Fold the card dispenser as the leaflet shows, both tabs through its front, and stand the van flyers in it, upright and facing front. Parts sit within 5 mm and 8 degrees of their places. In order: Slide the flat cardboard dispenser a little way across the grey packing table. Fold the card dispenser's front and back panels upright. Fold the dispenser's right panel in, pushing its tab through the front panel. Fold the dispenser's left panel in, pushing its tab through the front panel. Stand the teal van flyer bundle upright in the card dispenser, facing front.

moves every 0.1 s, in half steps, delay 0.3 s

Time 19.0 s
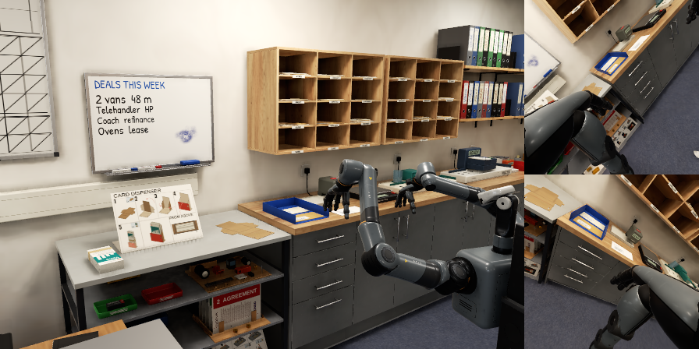C511 R671629723500600500472500596096t517487622i529606624m506607625r482607621e762618688 L577614651500600501529501404096t517513622i529394623m506393625r482393621e594629566

hold
R500498500 L500498500
R500490500e500490500 L500490500e500490500
R500480500e500480500 L500480500e500480500
R502472499e500472500 L502472499e499472498
R502464499e500464500 L502464499e500464500
R500456500e500458500 L500456500e501458502
R500448500e498454499 L500448500e499454504
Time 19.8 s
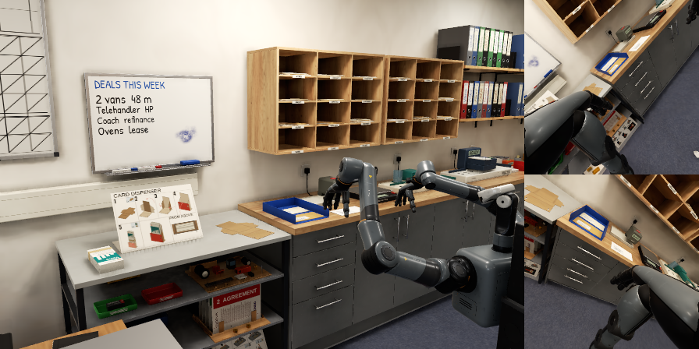C511 R671626723500600500472500596096t517487622i529606624m506607625r482607621e761615688 L577610651500600501529501404096t517513622i529394623m506393625r482393621e594626566

R500448500e498454499 L500448500e501454504
R500454500e499456498 L502454499e501456502
R500460500e500460500 L502460499e500460500
R500460500e500460500 L500460500e500460500
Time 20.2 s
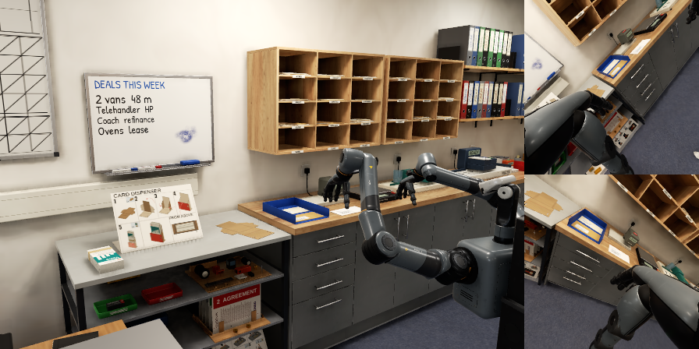C511 R671616723500600500472500596096t517487622i529606624m506607625r482607621e761605688 L577600651500600501529501404096t517513622i529394623m506393625r482393621e594616567

R500462500e500460500 L500460500e499460498
R499460498e500460500 L500460500e500460500
R502460499e500462500 L500460500e500460500
R502462499e500462500 L500462500e500462500
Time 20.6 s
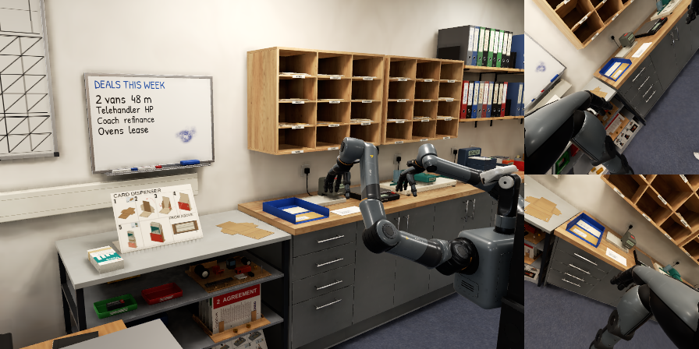C511 R671607723500600500472500596096t517487622i529606624m506607625r482607621e761596688 L577591651500600501529501404096t517513622i529394623m506393625r482393621e594607567

R500464500e500462500 L500462500e500462500
R500462500e500462500 L500462500e499462498
R500458500e500460500 L500460500e500460500
R500460500e500460500 L502460499e500460500
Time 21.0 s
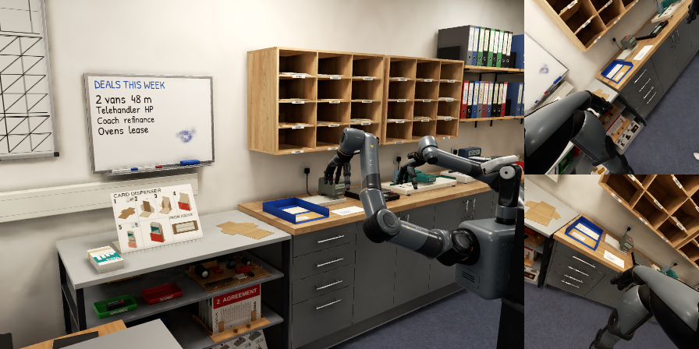C511 R671598723500600500472500596096t517487622i529606624m506607625r482607621e761587688 L577583651500600501529501404096t517513622i529394623m506393625r482393621e594598567

R500462500e500462500 L502462499e499462498
R502462499e500462500 L500460500e500462500
R500462500e500462500 L500460500e500462500
R500462500e500460500 L500462500e500462500
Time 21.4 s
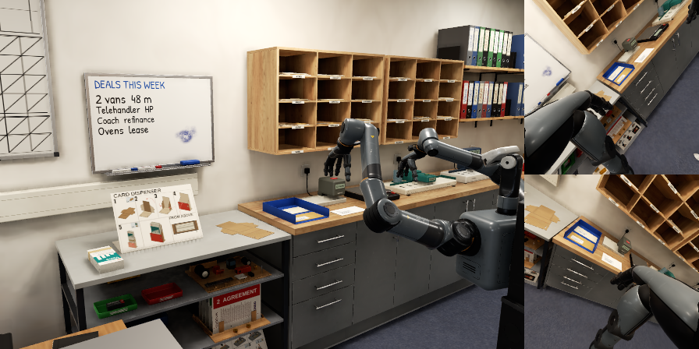C511 R671590723500600500472500596096t517487622i529606624m506607625r482607621e761579688 L577574651500600501529501404096t517513622i529394623m506393625r482393621e594590566

R500462500e500460500 L500462500e499462498
R501460498e500460500 L500460500e500460500
R502460499e500460500 L502460499e500460500
R500462500e500462500 L502462499e499462498
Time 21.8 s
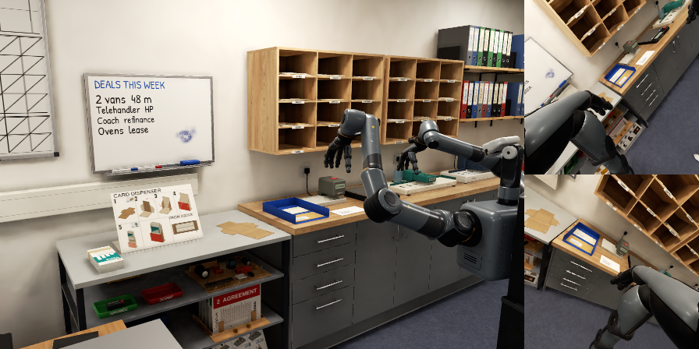C511 R671581723500600500472500596096t517487622i529606624m506607625r482607621e761570688 L577565651500600501529501404096t517513622i529394623m506393625r482393621e594581567

R500460500e500462500 L500460500e499462498
R500462500e500460500 L500460500e500460500
R500466500e502462501 L500466500e499464496
R500474500e503468503 L500476500e500468492
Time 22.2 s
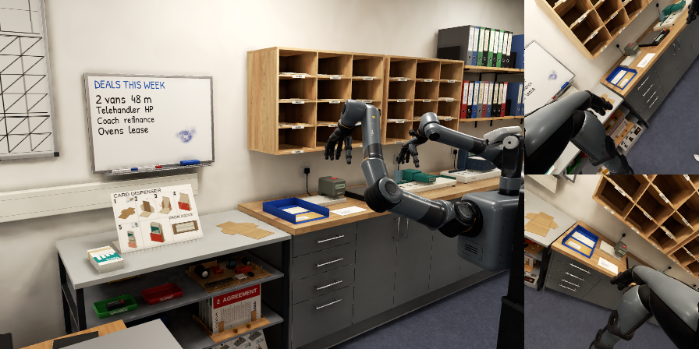C511 R671573723500600500472500596096t517487622i529606624m506607625r482607621e761562688 L577557651500600501529501404096t517513622i529394623m506393625r482393621e594572566

R502484499e502480501 L500484500e500480494
hold
hold
L500498500
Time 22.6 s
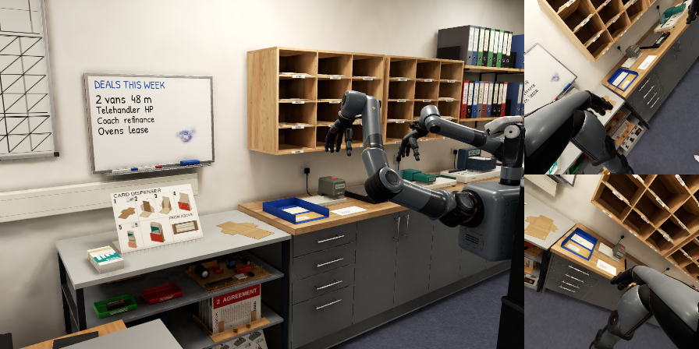C511 R671566723500600500472500596096t517487622i529606624m506607625r482607621e762555688 L577550651500600501529501404096t517513622i529394623m506393625r482393621e594566565

hold
R500498500
hold
B506500494
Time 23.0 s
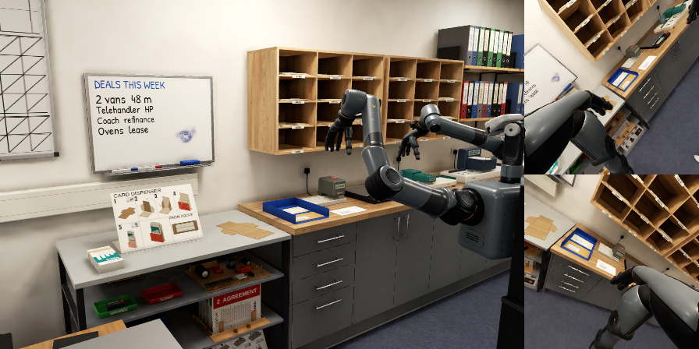C511 R671566723500600500472500596096t517487622i529606624m506607625r482607621e762555688 L577550651500600501529501404096t517513622i529394623m506393625r482393621e594566566

B516500482
B527499468
R503506516 L501504518 B538498456
B548498447
B555497441
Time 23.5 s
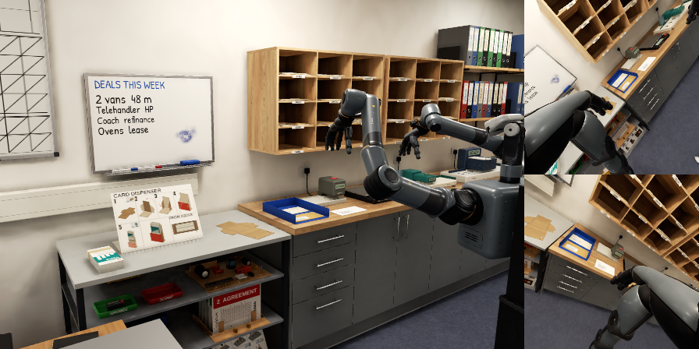C511 R674565727500600501475499597096t517487622i529606624m506607625r482607621e765555692 L578549658500600502526502403096t517513622i529394623m506393625r482393621e591566577

B560496435
R504498499 L504498499 B564496430
B564496431
B564496431
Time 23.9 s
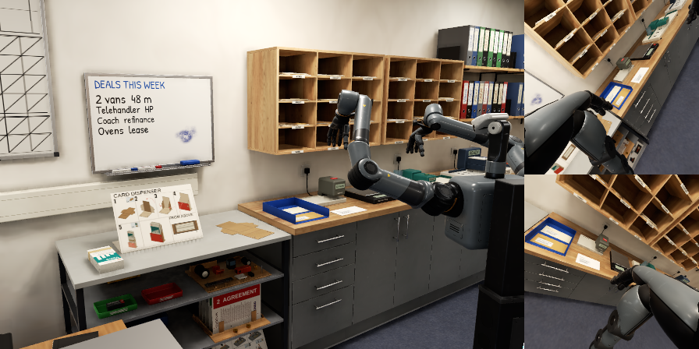C511 R694566755500600500492500600096t517487622i529606624m506607625r482607621e779555704 L588550704500600501509501400096t517513622i529394623m506393625r482393621e587566623

L504498501 B561496433
B556496439
L500496494 B550497446
R500496492 B541498458
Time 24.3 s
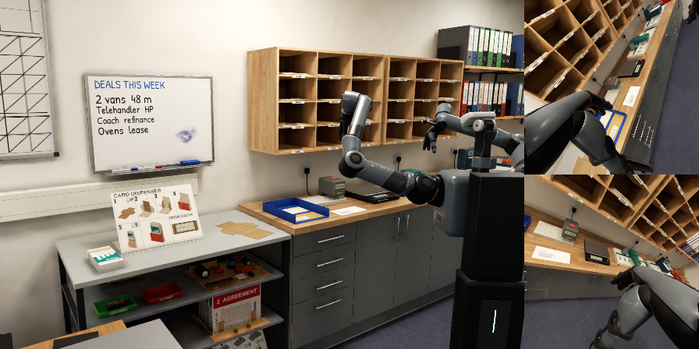C511 R726566784500600500513500599096t517487622i529606623m506607625r482607621e797555716 L611550756501600501488501401096t517513622i529394623m506393625r482393621e593566677

L497496488 B531499469
R493494492 B520499480
R491494490 B509499491
L493498490 B502499501
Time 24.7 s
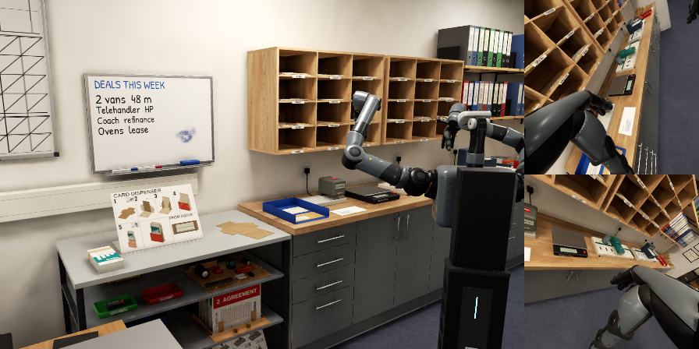C511 R753566801500600500528500596096t517487622i529606623m506607625r482607621e811555721 L635550791500600500472500404096t517513622i529394623m506393625r482393621e603566711

R493496492 L493498490 B502499507
B505499512
B508500517
B511500523
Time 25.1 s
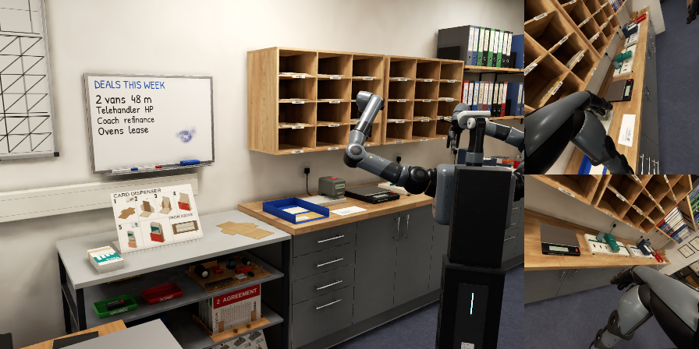C511 R755565802500600500530500596096t517487622i529606623m506607625r482607621e812555724 L637550794501600501471501404096t517513622i529394623m506393625r482393621e604566714

B514500529
L498500499 B516500534
R496498499 B517500540
R496498499 B519500545
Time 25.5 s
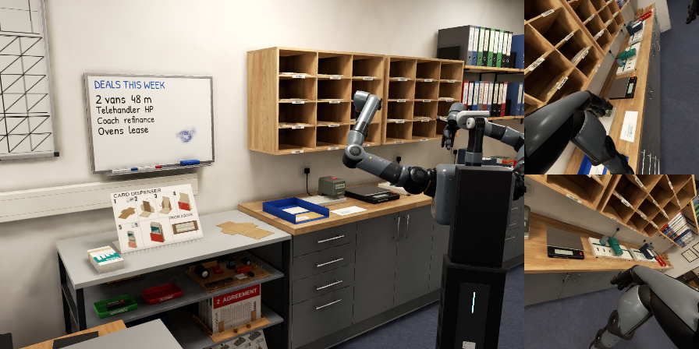C511 R748566810500600500524500597096t517487622i529606623m506607625r482607621e809555734 L631550794500600501477501403096t517513622i529394623m506393625r482393621e602566712

B522501550
L499500502 B525501556
B527501560
B529502564
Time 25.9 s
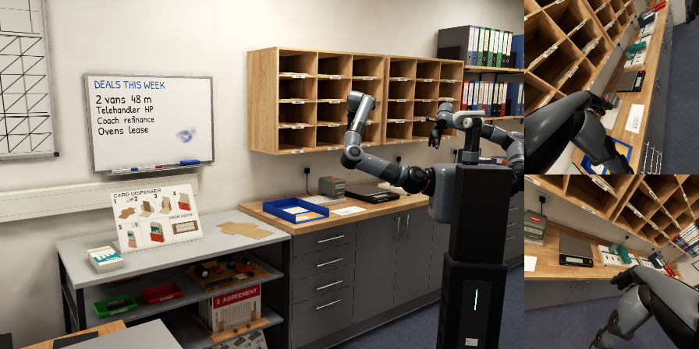C511 R734565818500600501514499599096t517487622i529606623m506607625r482607621e801555753 L619550790500600501487501401096t517513622i529394623m506393625r482393621e599566705

B530502569
B531502571
R497498497 B533503574
L499500498 B534503577
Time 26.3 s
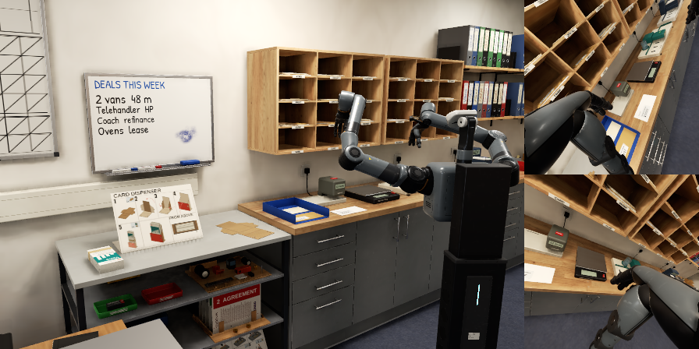C511 R710566831500600500496500600096t517487622i529606623m506607625r482607621e787555778 L601550784500600501504501400096t517513622i529394623m506393625r482393621e596566695

B536503579
B537503580
B538504583
B539504584
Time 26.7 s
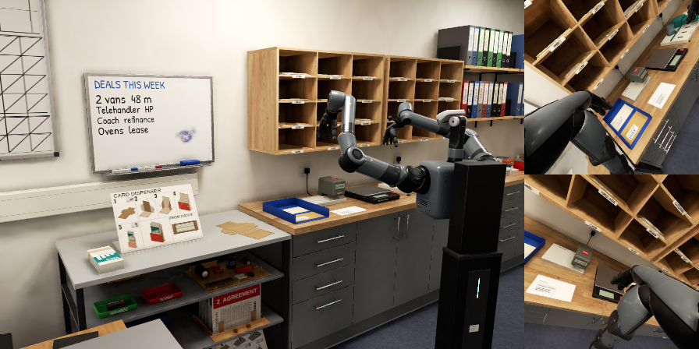C511 R672566840500600500472500596096t517487622i529606623m506607625r482607621e762555805 L578550767500600501529501404096t517513622i529394623m506393625r482393621e595566682

B540504584
R498500499 B540504583
B541504586
B541504585
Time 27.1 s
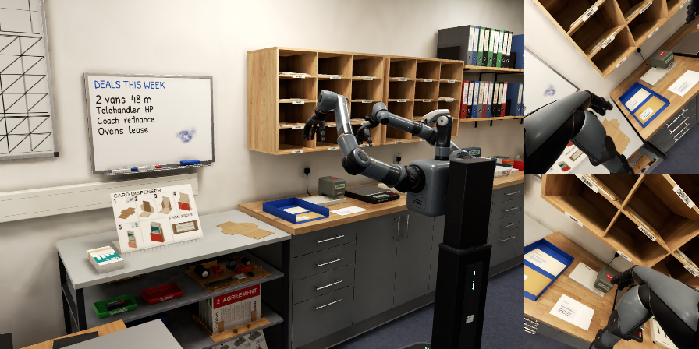C511 R632566839500600500449500586096t517487622i529606623m506607625r482607621e728555828 L560550746500600501552501414096t517513622i529394623m506393625r482393621e597566667

B541504584
B541504584
B540504584
B539504582
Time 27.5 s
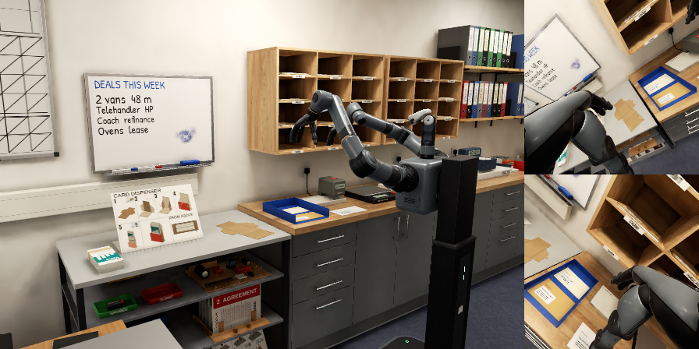C511 R596566830500600500430500572096t517487622i529606623m506607625r482607621e687555843 L548550723500600501570501429096t517513622i529394623m506393625r482393621e603566653

B539504581
B539504579
B538504578
B537504576
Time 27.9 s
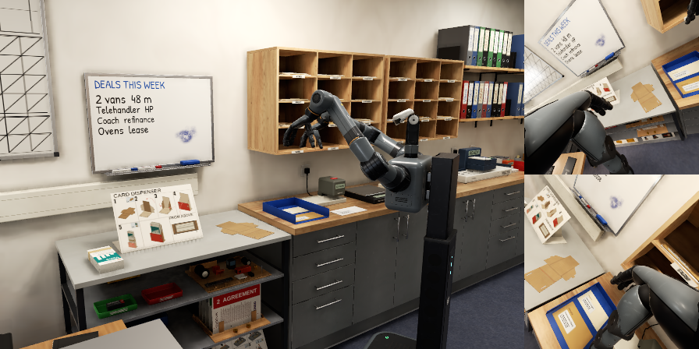C511 R560566811500600500414500551096t517487622i529606623m506607625r482607621e645555846 L541550694500600501586501449096t517513622i529394623m506393625r482393621e613566641

B536504574
B534503570
B533503567
B531503564
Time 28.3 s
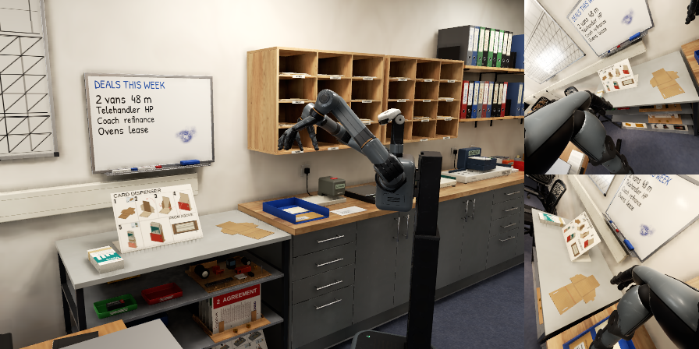C511 R531566784500600500404500529096t517487622i529606623m506607625r482607621e606555840 L541550667499600500596501472096t517513622i529394623m506393625r482393621e624566633

B530503562
L500500500 B528503556
B526503551
R502500501 B524502546
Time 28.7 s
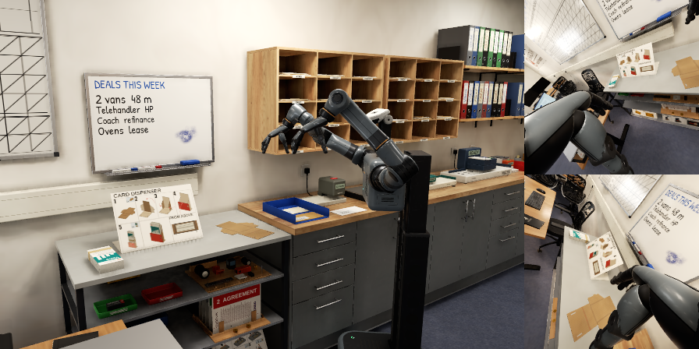C511 R513566756500600500400500508096t517487622i529606623m506607625r482607621e574555826 L548550643499600500600501493096t517513622i529394623m506393625r482393621e635566628

B522502540
R501498504 B520502537
L501498502 B518502534
B516502529
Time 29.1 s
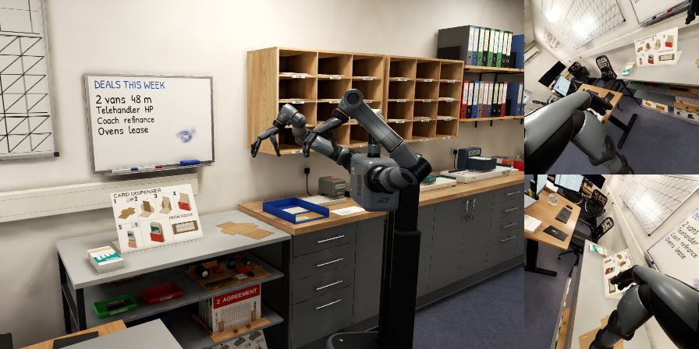C511 R502566728500600500401500489096t517487622i529606623m506607625r482607621e552555812 L557550624499600500599501512096t517513622i529394623m506393625r482393621e644566626

R502500501 B513501524
L501500502 B510501519
R501498504 B508501516
R502498506 L500498506 B506501513
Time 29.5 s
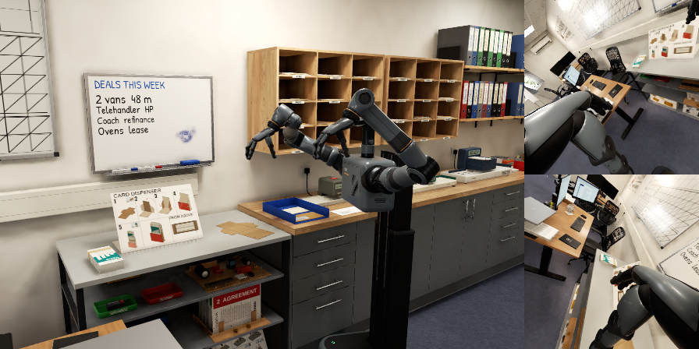C511 R498566714500600500402500480096t517487622i529606623m506607625r482607621e539555801 L563550615499600500598501521096t517513622i529394623m506393625r482393621e650566625

B504501508
hold
hold
hold
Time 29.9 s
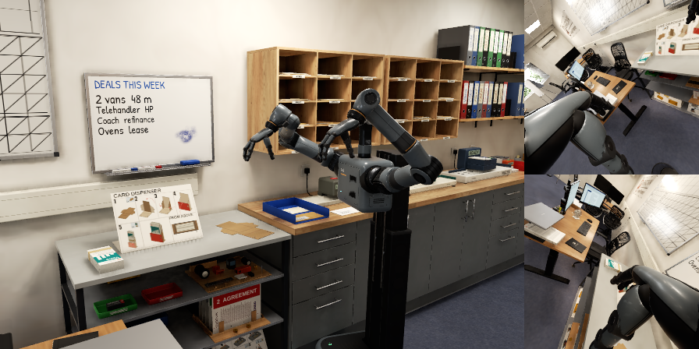C511 R496566707500600500403500475096t517487622i529606623m506607625r482607621e534555797 L565550611499600500597501525096t517513622i529394623m506393625r482393621e651566625

hold
hold
hold
hold
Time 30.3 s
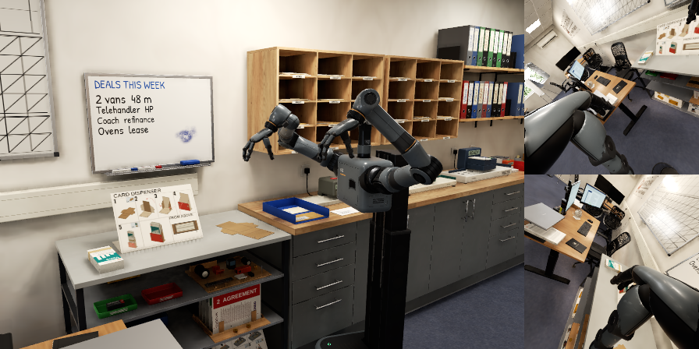C511 R496566708500600500403500475096t517487622i529606623m506607625r482607621e534555797 L565550612499600500597501525096t517513622i529394623m506393625r482393621e651566625

hold
hold
B500500500
Rm500493500r500499500
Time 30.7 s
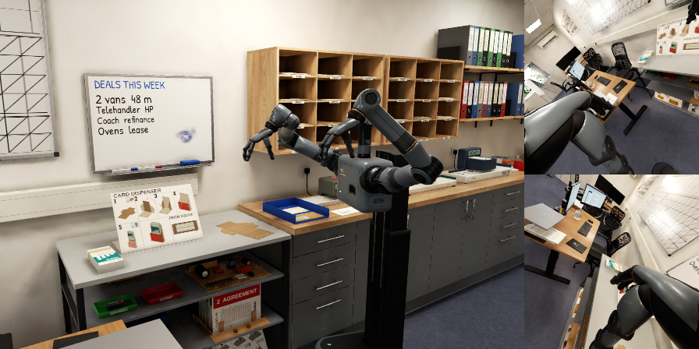C511 R496566707500600500403500475096t517487622i529606623m506607625r482607621e534555797 L565550611499600500597501525096t517513622i529394623m506393625r482393621e651566625

Rm500467495r502480501
Rm500445474r504449488
Ri500499500m500450458r505438458
Rm500473462r503459449
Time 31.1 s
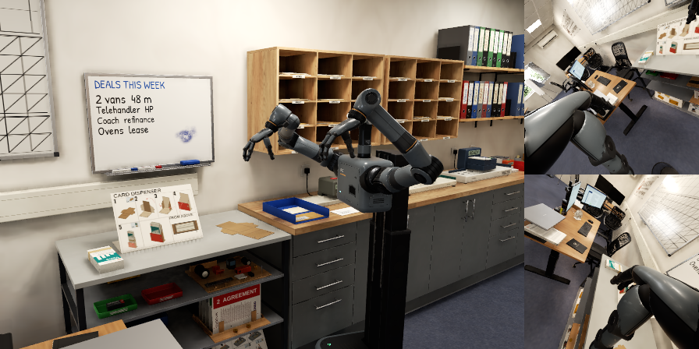C511 R496566707500600500403500475096t517487622i529606623m506594624r483601622e534555797 L565550611499600500597501526096t517513622i529394623m506393625r482393621e651566625

Rr500486462
Rm500497492
Rm500500495r500500495
Rm500500496
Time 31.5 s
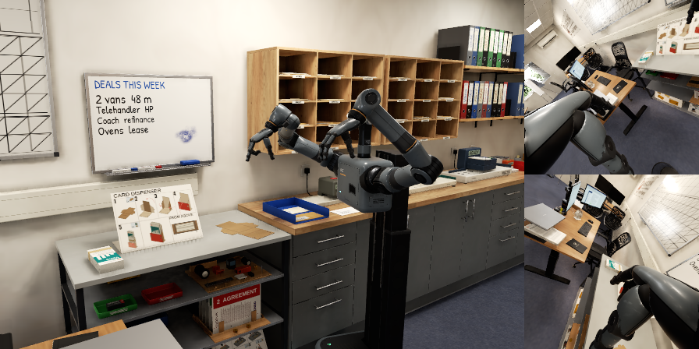C511 R496566707500600500403500475071t517487622i529605624m506545582r487540576e534555797 L565550611499600500597501526096t517513622i529394623m506393625r482393621e651566625

R497502503
R492510507499502498500
R483520513498506499500e490524509
R473532520497508497500e487534512
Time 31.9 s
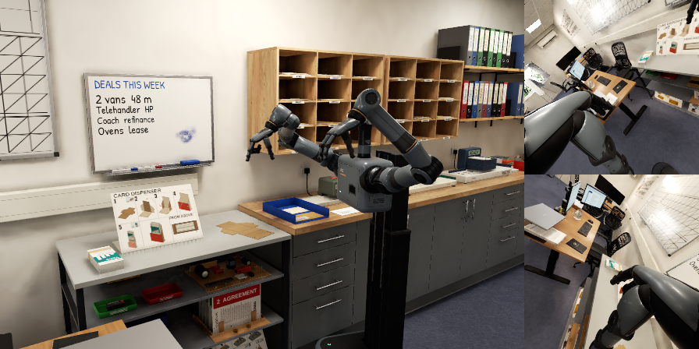C511 R496566707500600500403500475071t517487622i529605624m506544575r487540567e534555797 L565550611499600500597501526096t517513622i529394623m506393625r482393621e651566625

R462544528494510495500e485542519
R456552536494514495500e484552523
R452564543494516495500e483564528
R449574552494520495500e487570533
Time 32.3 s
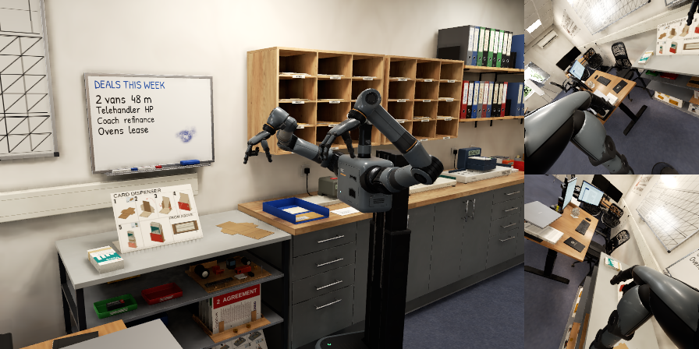C511 R491572711502600497402501481071t517487622i529605624m506544575r487540567e532562800 L565550611499600500597501526096t517513622i529394623m506393625r482393621e651566625

R448582563494522495500e491578540
R448590573494526495500e496584545
R451598581497528497500e503586547 Le500498500
R455602590497530497500e510586549
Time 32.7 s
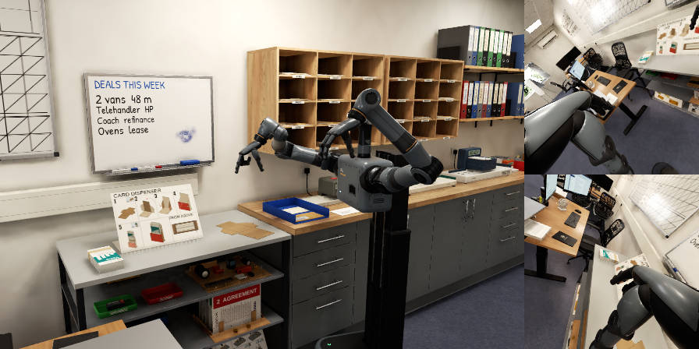C511 R480588722505600492400504495071t517487622i529605624m506544575r487540567e529577807 L565550611499600500597501526096t517513622i529394623m506393625r482393621e651566625

R463604596499530496500e520586553
R470606605501532498500e528586554
R480604610502532499500e538582558
R489600612504532501500e541570555
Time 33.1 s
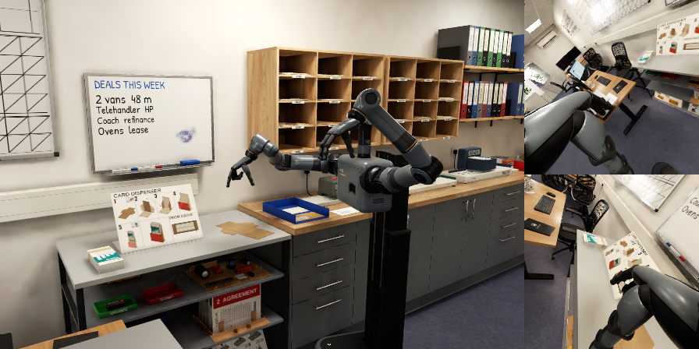C511 R471607739506599488401507514071t517487622i529605624m506544575r487540567e531596818 L565550611499600500597501526096t517513622i529394623m506393625r482393621e651566625

R497594611506532500500e546566551
R506586607506530500500e549560548
R513578602509528502500e551550546
R516568597511526501500e549540540
